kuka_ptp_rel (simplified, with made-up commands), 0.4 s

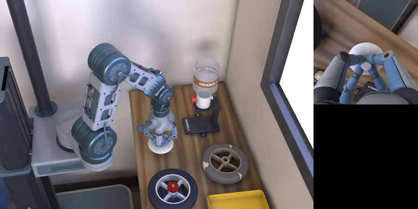R joints 64 -93 11 136 0 34 -44, 373 -21 877, 0 0 -100, 30 95 0, 16, tips 0 -16 157, 18 0 157, 0 19 157, -18 0 157. Torso joints 593. Base. Camera 190 -999 2074, 12 70 -71, 99 -17 0

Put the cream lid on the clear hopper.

PTP_REL {A1 -4.05, A2 3.74, A3 -9.49, A4 -10.14, A5 0.19, A6 19.33, A7 -1.91}
GRIP(1.3)
